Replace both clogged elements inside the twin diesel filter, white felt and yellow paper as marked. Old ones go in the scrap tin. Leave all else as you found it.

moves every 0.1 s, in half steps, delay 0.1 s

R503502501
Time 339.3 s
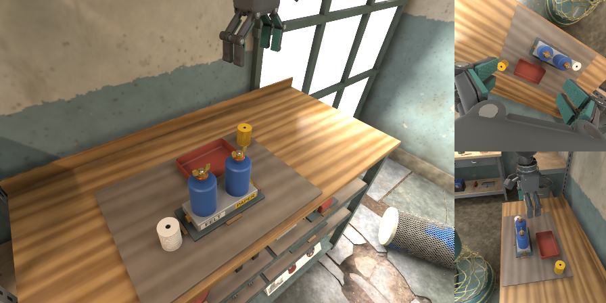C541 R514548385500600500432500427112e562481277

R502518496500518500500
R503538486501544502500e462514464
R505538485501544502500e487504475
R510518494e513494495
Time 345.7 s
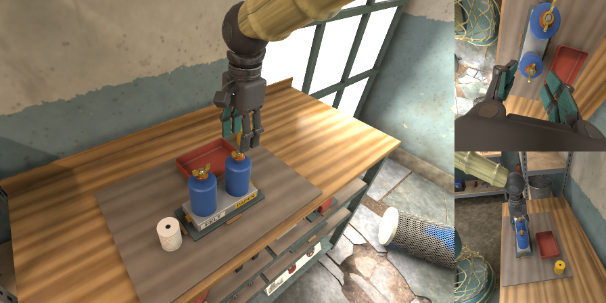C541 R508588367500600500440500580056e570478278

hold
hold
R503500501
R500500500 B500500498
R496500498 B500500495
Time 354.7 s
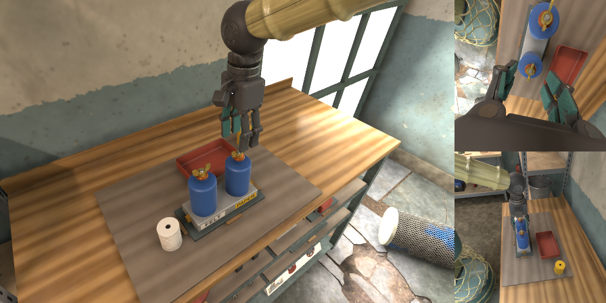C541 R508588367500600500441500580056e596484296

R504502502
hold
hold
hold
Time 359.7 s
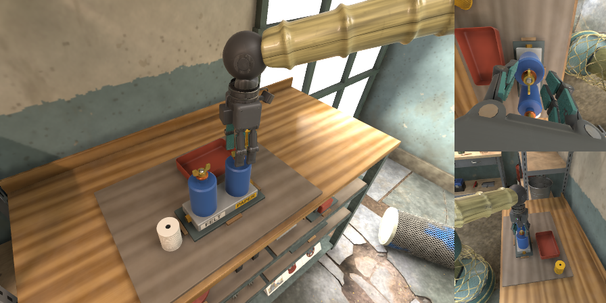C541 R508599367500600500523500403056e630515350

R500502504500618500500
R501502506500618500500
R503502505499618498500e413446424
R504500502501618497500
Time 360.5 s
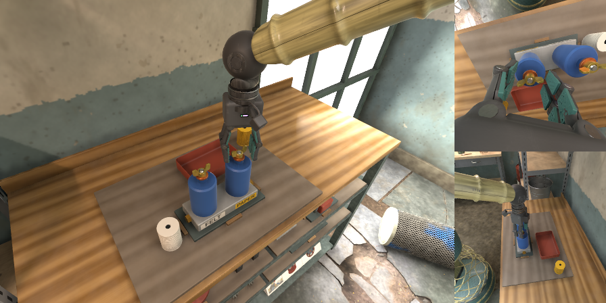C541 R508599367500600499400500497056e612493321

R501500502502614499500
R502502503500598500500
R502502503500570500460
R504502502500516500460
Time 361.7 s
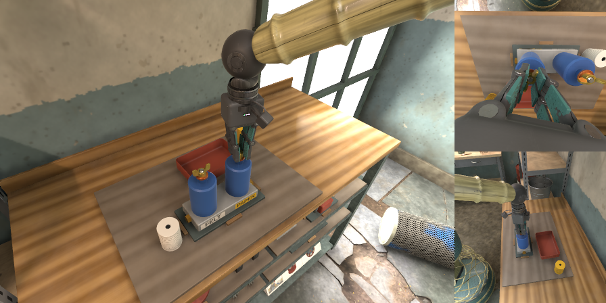C541 R508599367501600501411501454016e615495325

R503506501497380502500
R503506501497382502500e495558566
R503506501498380501500
R503508498498380501500e483558557
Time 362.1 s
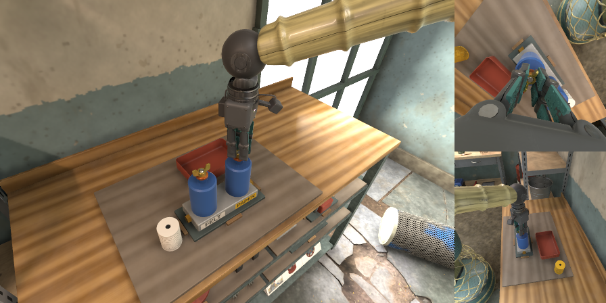C541 R508599368500600501480501402016e625506340

R503508498498384501500e478556553
R503508498497402502500e472546542
R503508498496424500500e462534530
R503508498497456499500e455518515
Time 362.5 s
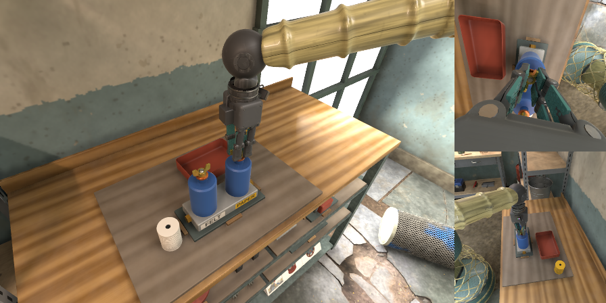C541 R508598368500600501554501416016e631517352

hold
hold
R503508501499524498540
R503508501499550498500
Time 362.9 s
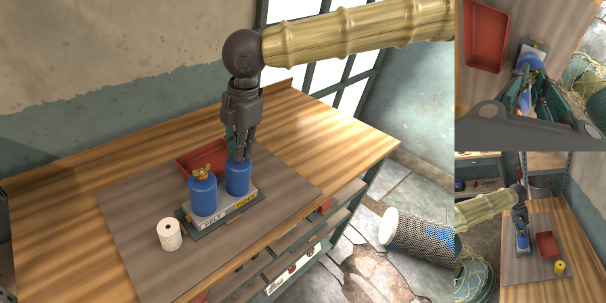C541 R508598368500600500563500422016e632520354

R501504502500580500500e435460462
R501500502500602500500
R504500502500612500500e426442442
R503500501500616500500
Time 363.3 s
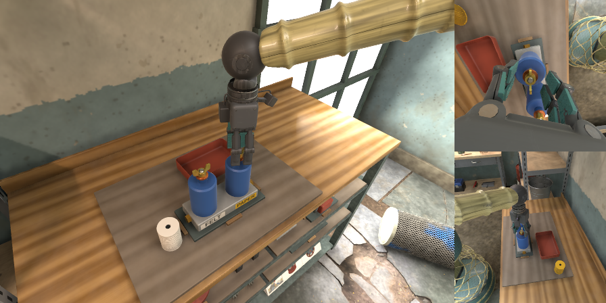C541 R508599368500600500504500400056e629513347

R504500502499618498500e416444429
R504500502501618497500
R502500503502618499500e408450420
R501500502502618499500
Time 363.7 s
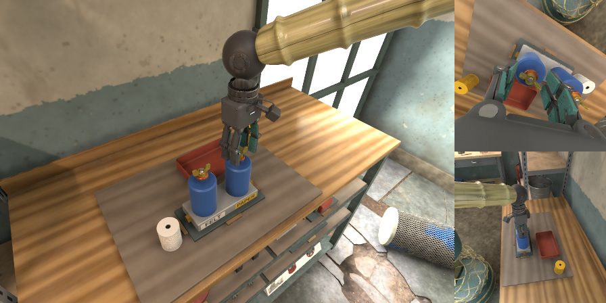C541 R508599368500600500425500434056e621501334

R503502501500618500500e402460417
R503502501500618500500
R504500502500618500500
R502500503499616498500e391478411
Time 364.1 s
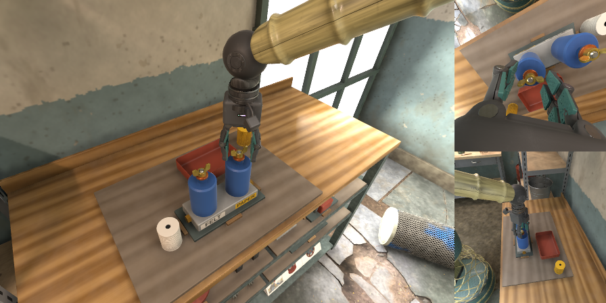C541 R508599367500600500402500517056e610491318

R501500502499598498500
R502502503500574500460
R504502502500522500460
R504502502500468500460e480512510
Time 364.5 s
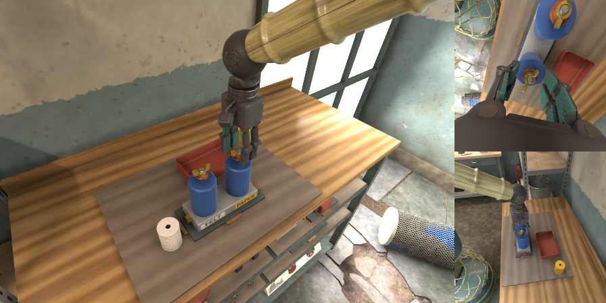C541 R508599367500600500432500573040e597487303

R505504504500424500500
R504504502500396500500e521526562
R504506502500382500500
R504506502499378503493
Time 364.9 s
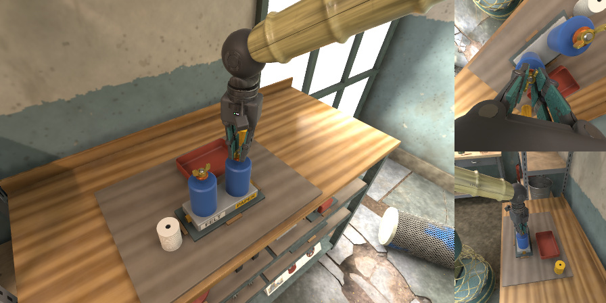C541 R508599367501600500402501522016e605489312

R502506503498380501500e518544578
R502506503498380501500
R502506503497378502500
R502508503497378502500e500556570
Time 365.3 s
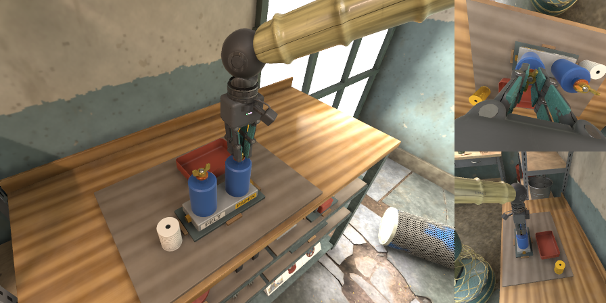C541 R508598368501600500422501438016e618497329

R502508503498380501500e495558566
R501508502499380503500e487558561
R501508502499378503500e483556557
R501508502497380502500e478556553
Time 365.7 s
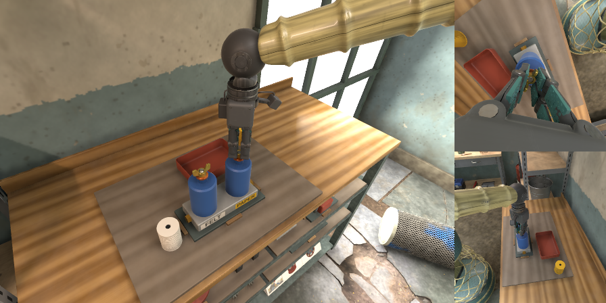C541 R508598368500600501499501400016e627509344

R501508502497398502500e472548542
R501508502498424501540e465536530
R501508502500474500500
R502508503500528500500
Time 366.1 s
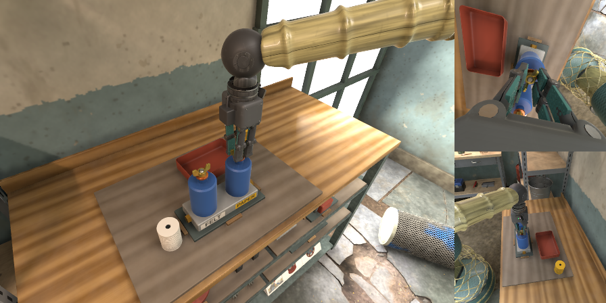C541 R508599368500600500559500419030e631519353

R501502502500572500500
R503500501500598500500e436450452
R504500502500612500500
R505502504500616500500e424442436
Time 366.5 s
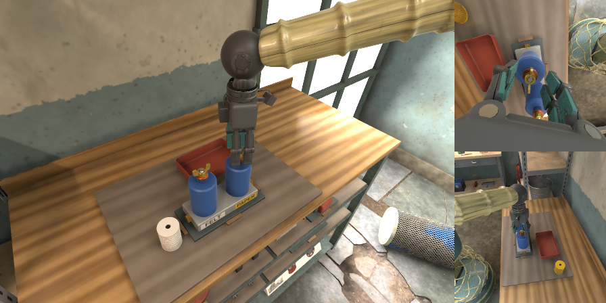C541 R508599368500600500506500400056e629513348

R504498502502618499500
R503500501502618499500e414444426
R501500502500618500500
R502502503500618500500
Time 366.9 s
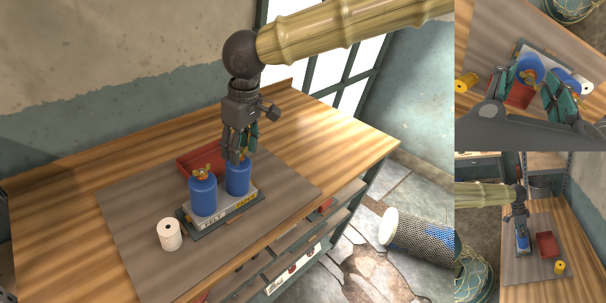C541 R508599367500600500426500432056e622501335

R504500502499618498500e401458415
R503500501499618498500
R502500503502618499500e396470411
R502500503502616499500
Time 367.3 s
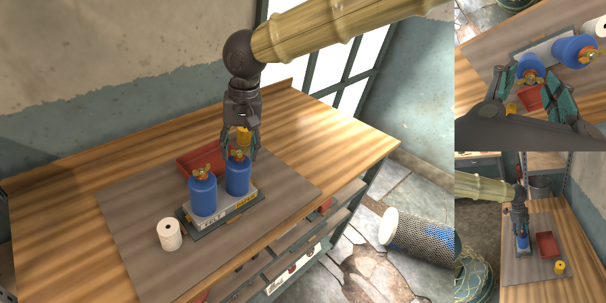C541 R508599367500600499401500515056e610491319

R503500501500600500500
R503500501500576500460
R502502503500528500460
R502502503500474500460e476512510
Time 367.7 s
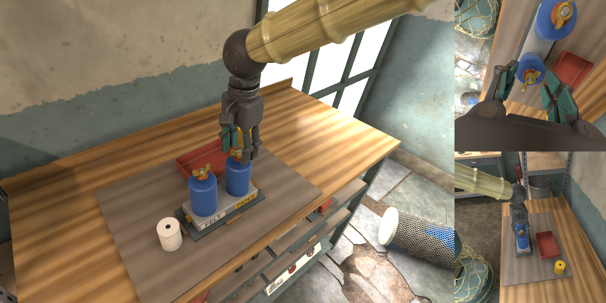C541 R508599367500600500431500573048e598487304

R505504504500428500472
R505504504500398500500
R504504502500384500500e522534573
R504504502498380501500
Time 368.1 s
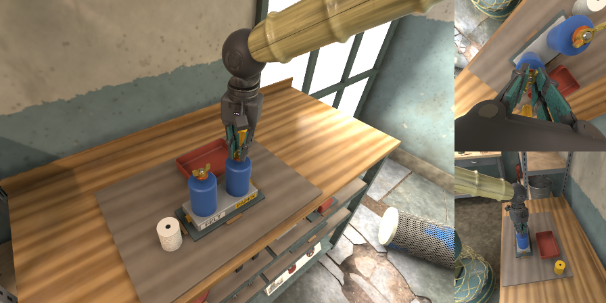C541 R508599367501600501403500524016e605489312

R502506503498380501493
R502506503498380501500e508548572
R502506503498380501500
R502506503497380502500e500554570
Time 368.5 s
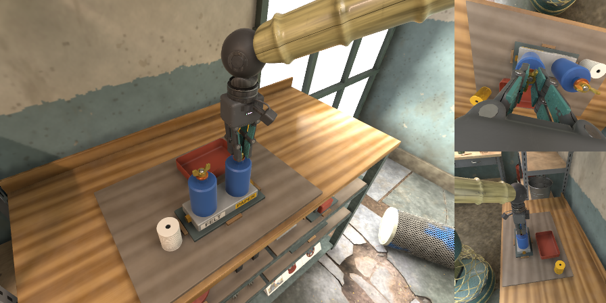C541 R508598367501600501421501439016e618497329

R501508502497380502500
R501508502497380502500e487558561
R501508502499380503500e485558558
R501508502499382503500e480556552
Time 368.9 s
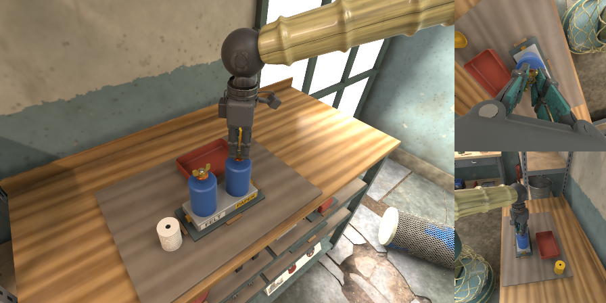C541 R508598368501600500498500400016e627509344

R501508502498398501500e472548542
R501508502498420501500
R501508502498450501500
hold
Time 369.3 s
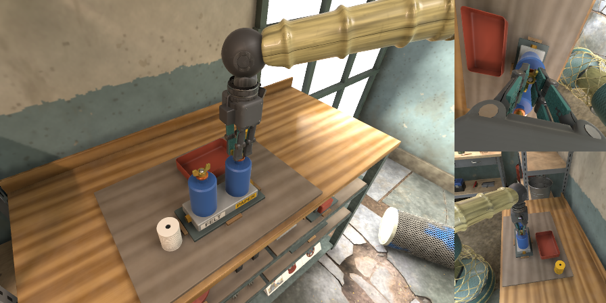C541 R508598368500600501561501421016e631520354

hold
R501504502500500500500
hold
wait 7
R501506502498522501540
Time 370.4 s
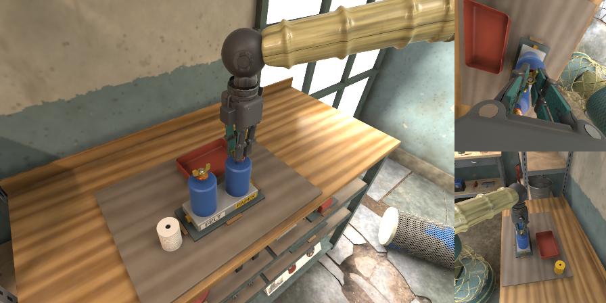C541 R508598368500600501564500423016e632520354

R501508502498550501500
R501508502499580498500e438460462
R501504502499602498500e434448451
R502502503502614499500e430442441
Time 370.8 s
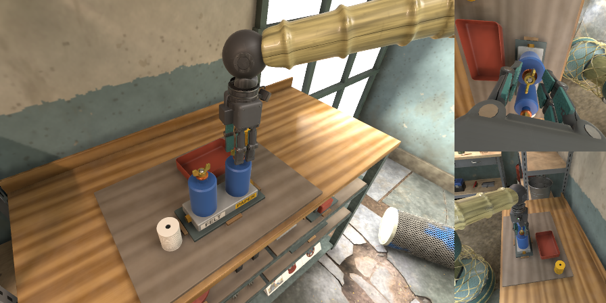C541 R508599368500600500534500406053e630516351

R502500503502616499500
R502500503500618500500
R504500502500618500500e417444426
R505500501499618498500
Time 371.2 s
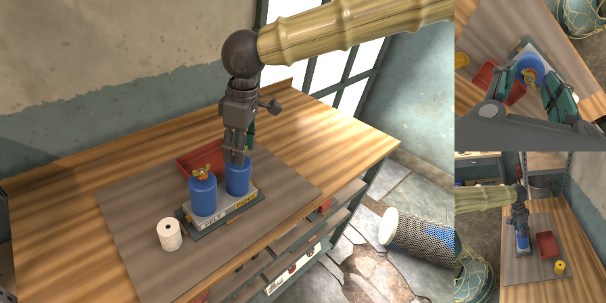C541 R508599367500600500450500413056e624504338

R505500504499618498500e406454421
R502500503502618499500
R501502502502618499500e399462411
R503500501502618499500
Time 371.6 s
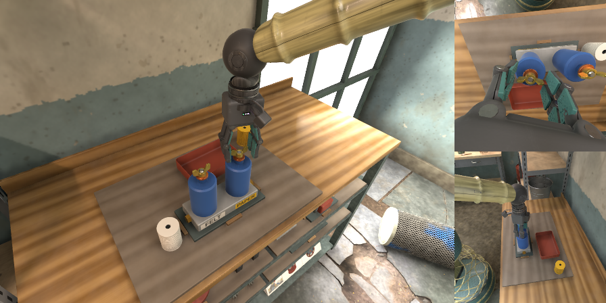C541 R508599368500600500401500484056e614493323

R504500502500614500500
R502500503500598500500e402488421
R501502502500574500460
R502502503500522500460
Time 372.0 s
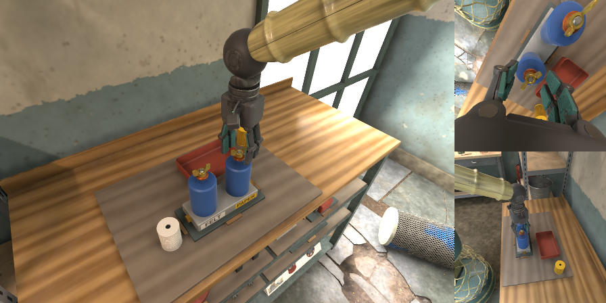C541 R508599367500600500422500562056e601487306

R504502502500470500460
R504504502500424500477e503518545
R504504502500394500500
R504504502498382501500
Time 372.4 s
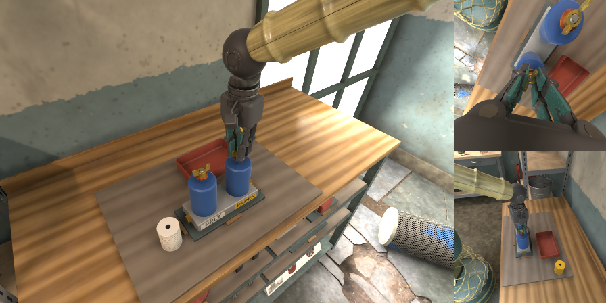C541 R508598367500600500414500551016e603488309

R502506503498380501493e520542577
R502506503498380501500
R502506503498380501500e512550574
R501506502498380501500
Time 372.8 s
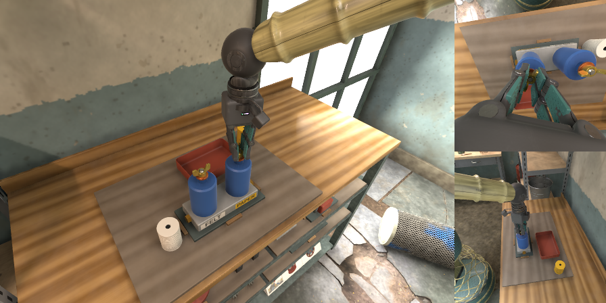C541 R508598367501600500406501467016e616495326

R501506502497380502500
R501508502497378502500e495558566
R501508502498380504500e491560563
R501508502498382504500e483558557
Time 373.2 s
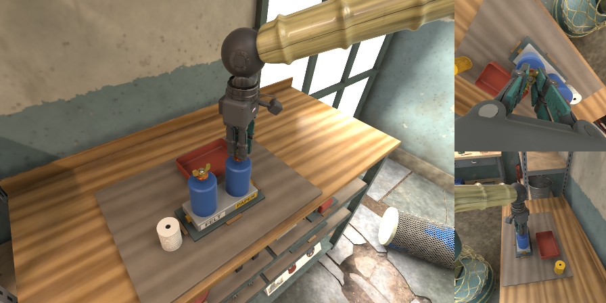C541 R508598368501600501467501406016e625506341

R501508502498384501500e476554549
R501508502498398501500e469548542
R501508502498422501540e465536530
R501508502498470501500
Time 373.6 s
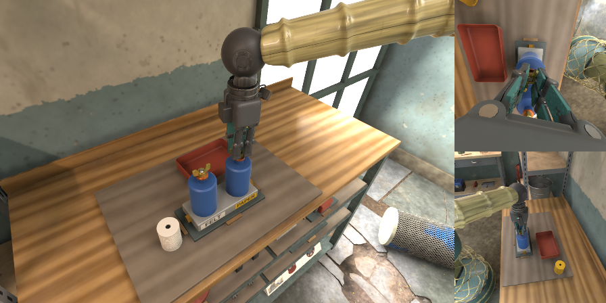C541 R508598368500600501546500411016e631518352

R501506502498522501500
R503502501500568500500
R503500501502598499500e436448452
R504500502502612499500
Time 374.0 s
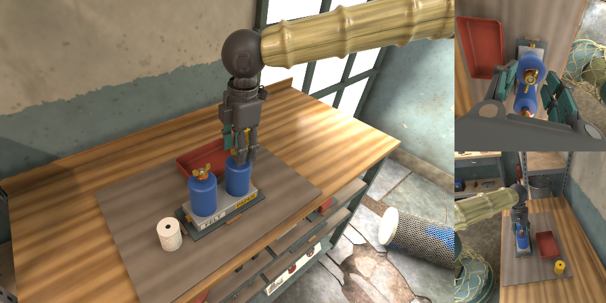C541 R508599368500600500538500407056e630517351

R505500504500616500500
R504500502500618500500e421444433
R501500502500618500500
R502502503499618498500
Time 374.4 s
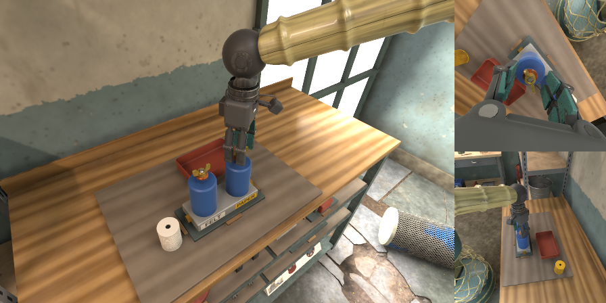C541 R508598367500600500454500411056e625505340

R504500502499618498500e406450421
R503500501502618499500
R504500502502618499500e401462412
R503500501500618500500
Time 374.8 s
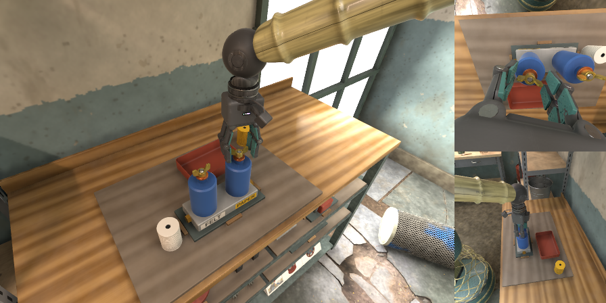C541 R508599367500600500402500480056e615494324

R502500503500616500500
R502500503501602497500e398482419
R501500502499580498460
R502504503500534500460
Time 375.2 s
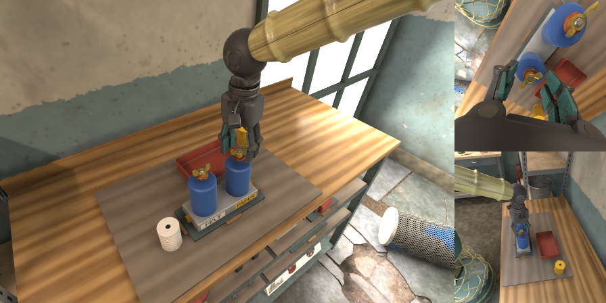C541 R508598367500600500420500560056e602488308

R504504502500480500460
R504502502500432500479
R504502502498398501500e519526559
R504502502499384503500
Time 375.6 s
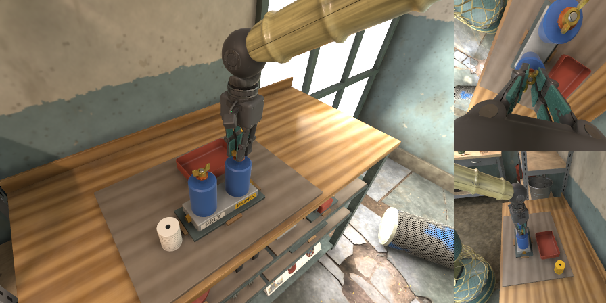C541 R508599367501600500416500555016e602488309

R504502502499382503500e521538574
R501504502498380501500
R501504502498380501500e509548574
R501504502498382501500
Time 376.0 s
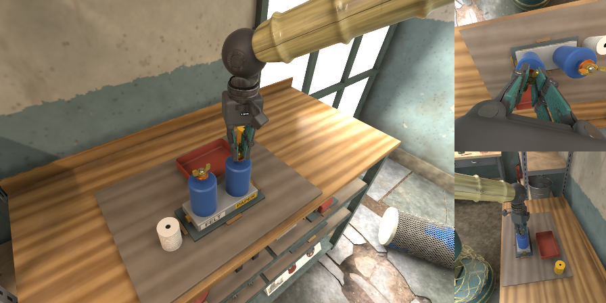C541 R508598367501600500405501470016e616495326

R501504502497382502500e499554566
R501506502497382502500
R501506502498382504500e489558560
R501506502499384503500
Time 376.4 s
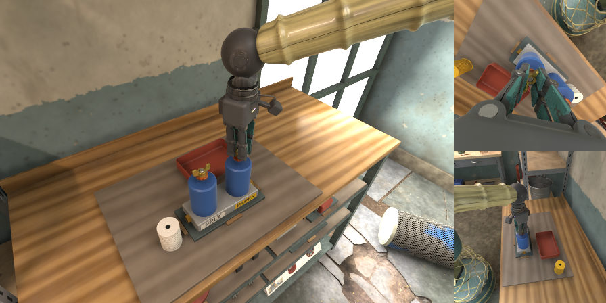C541 R508598368501600500463501407016e625506341

R501506502498386501500e477554551
R501506502498398501500
R501506502497416502500
R501506502498446501500
